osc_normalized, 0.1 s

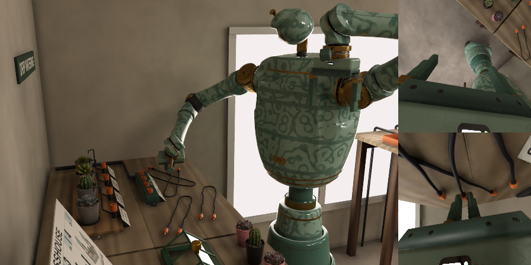R 299 -507 26, -29 -63 -72, 91 -42 1, 13. L 330 309 431, 0 0 -100, 1 -100 0, 110. Base. Camera 1240 855 613, -62 -75 -25, -77 64 -1

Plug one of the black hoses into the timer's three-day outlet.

[0.041, 0.039, 0.073, 0.089, -0.053, -0.022, 1.00, 0.000, 0.000, 0.000, 0.000, 0.000, 0.000, -1.00, 0.000, 0.000, 0.000]
